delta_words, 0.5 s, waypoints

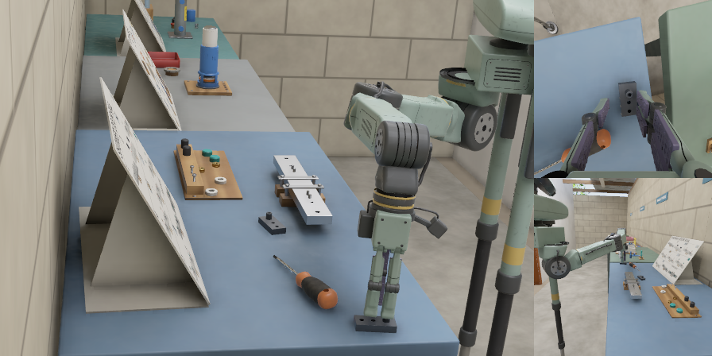R 216 640 1220, -5 99 -13, -6 -14 -99, 44. Base. Camera 681, 2 35 94, 100 -7 0

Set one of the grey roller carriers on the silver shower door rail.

R left 4 down 12 near 14 tipaway 7 ccw 5 tipright 2 B500500500
